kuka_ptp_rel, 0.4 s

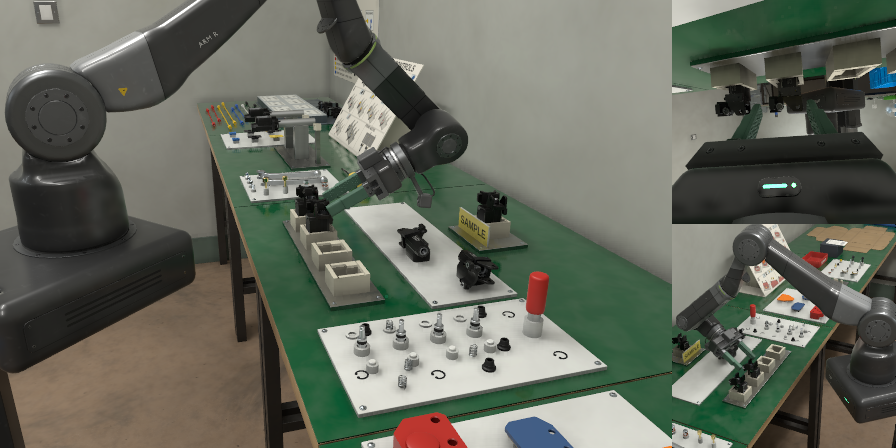R joints 30 68 64 19 106 16, 428 -207 79, -54 68 -50, -78 -63 0, 64. Torso joints 502. Base. Camera -393 -739 406, 79 50 -35, 54 -84 0

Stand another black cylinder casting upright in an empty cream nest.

PTP_REL {A1 -1.27, A2 -6.24, A3 2.60, A4 -7.40, A5 -10.18, A6 16.14}
GRIP(61.2)
